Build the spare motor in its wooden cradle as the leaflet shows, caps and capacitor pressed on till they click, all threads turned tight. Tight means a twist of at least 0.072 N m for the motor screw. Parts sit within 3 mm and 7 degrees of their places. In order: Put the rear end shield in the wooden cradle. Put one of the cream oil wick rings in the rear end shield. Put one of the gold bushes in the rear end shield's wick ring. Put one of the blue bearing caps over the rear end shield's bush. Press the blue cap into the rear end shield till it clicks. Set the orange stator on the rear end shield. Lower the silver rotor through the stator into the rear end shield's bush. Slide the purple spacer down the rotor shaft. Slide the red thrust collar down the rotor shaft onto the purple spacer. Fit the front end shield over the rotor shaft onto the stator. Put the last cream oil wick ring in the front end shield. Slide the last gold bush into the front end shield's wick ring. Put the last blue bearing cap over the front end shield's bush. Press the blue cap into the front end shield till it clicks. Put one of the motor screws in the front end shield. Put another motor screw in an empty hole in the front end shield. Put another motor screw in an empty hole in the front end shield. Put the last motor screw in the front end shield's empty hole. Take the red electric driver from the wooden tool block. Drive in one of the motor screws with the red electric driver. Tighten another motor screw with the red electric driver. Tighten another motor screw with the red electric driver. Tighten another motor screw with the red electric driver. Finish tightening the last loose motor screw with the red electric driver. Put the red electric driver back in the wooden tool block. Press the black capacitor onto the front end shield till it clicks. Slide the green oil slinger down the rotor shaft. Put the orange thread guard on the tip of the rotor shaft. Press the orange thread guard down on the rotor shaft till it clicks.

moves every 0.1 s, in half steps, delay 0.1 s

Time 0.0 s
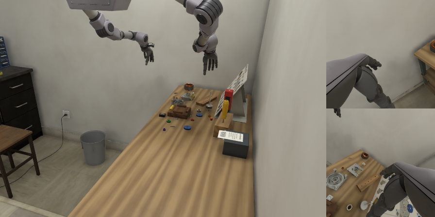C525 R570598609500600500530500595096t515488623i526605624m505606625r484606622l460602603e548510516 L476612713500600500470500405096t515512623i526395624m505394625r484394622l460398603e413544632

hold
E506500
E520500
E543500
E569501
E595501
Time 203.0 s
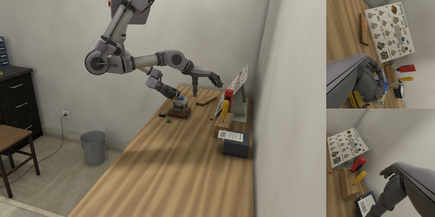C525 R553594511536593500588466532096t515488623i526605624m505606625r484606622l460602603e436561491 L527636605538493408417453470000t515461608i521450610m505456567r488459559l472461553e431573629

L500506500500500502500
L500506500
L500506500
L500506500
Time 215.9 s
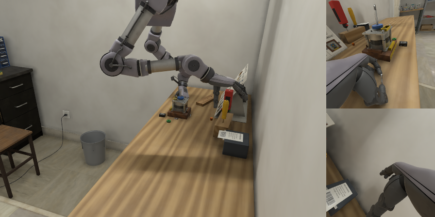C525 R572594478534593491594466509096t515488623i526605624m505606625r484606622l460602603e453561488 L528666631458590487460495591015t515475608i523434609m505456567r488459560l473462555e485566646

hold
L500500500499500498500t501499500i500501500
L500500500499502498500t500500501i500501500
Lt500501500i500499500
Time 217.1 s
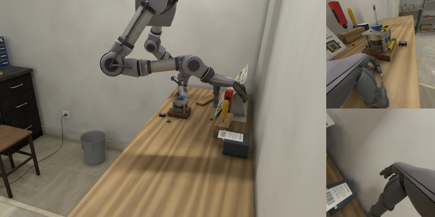C525 R572594478534593491594466509096t515488623i526605624m505606625r484606622l460602603e453561488 L528666631459590487460495592024t515481608i523427610m505456570r489460563l473462557e485566646

L500478500t500494500i500506500l500500502
L500456500t500491500i499509500
L499430503t500491500i500505500r500500501
L499416503501498502500i500505500
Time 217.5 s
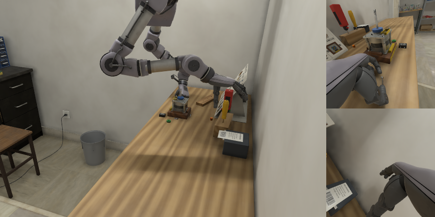C525 R572594478534593491594466509096t515488623i526605624m505606625r484606622l460602603e453561488 L528662631459590487460495592016t516475609i523432610m505456574r489460565l473463559e483564648

L492430511510492506500t500505499i500502499
L486462522520484510500t500504499i500504499m500500497r500500497l500500498
L482498536533474513500t500503500i500502500m500500501r500501500l500499500
L479524548543466515500t500498501m500500501r500500501l500500501
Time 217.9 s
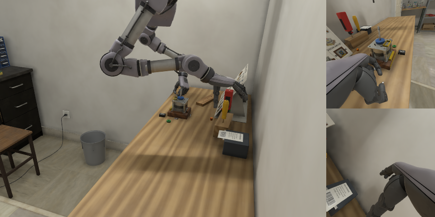C525 R572594478534593491594466509096t515488623i526605624m505606625r484606622l460602603e453561488 L526649634455589493454484587012t516474608i522438609m505456573r489460565l473462559e473555657

L478536551546462513500t500496501l500500501
L479534553547460510500t500499500i500501500
L481528552547460506500t500497498i500503498m500500498r500500498l500500498
L484522550550460502500t500498499i500499500m500500499r500500499l500501500
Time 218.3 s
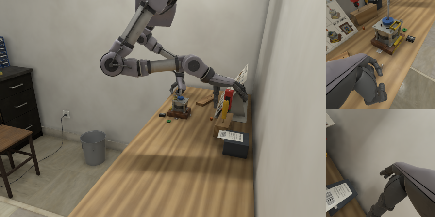C525 R572594478534593491594466509096t515488623i526605624m505606625r484606622l460602603e453561488 L522654644448585506438458566009t516471609i522439609m505456575r489460566l473462560e469555653

L486516549549460496500i500501500l500500499
L488508544549460491500t500500501i500498501m500500501r500500501l500500501
L490502543548460485500t500499500i500501500
L495496536546460480500t500499500i500499500
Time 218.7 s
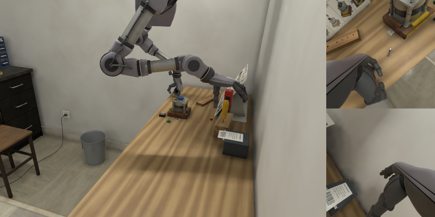C525 R572594478534593491594466509096t515488623i526605624m505606625r484606622l460602603e453561488 L519657654446582518423443529007t516470608i522439609m505456574r489460566l473463559e463555646

L500488527543464474500t500499500
L506482517542466468500
L511476499539470461500
L514470480533474453500
